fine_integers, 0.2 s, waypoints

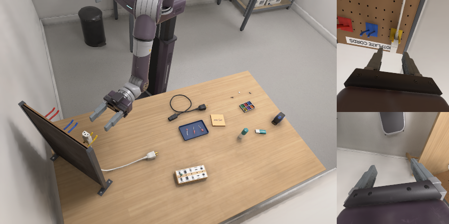R 284 -39 1264, 0 0 -100, 0 100 0, 94. L 620 520 1179, 97 26 -1, -26 97 -1, 54. Base. Camera 780 921 1873, -45 -34 -83, -73 67 12
28380,-3931,126356,3,-31396,29,9400,61954,51972,117856,-2156,15685,1984,5394,0,0,0

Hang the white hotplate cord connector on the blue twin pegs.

28397,-3952,126399,13,-31403,21,9400,63706,52396,117856,-2210,15770,1967,5394,60,-78,0
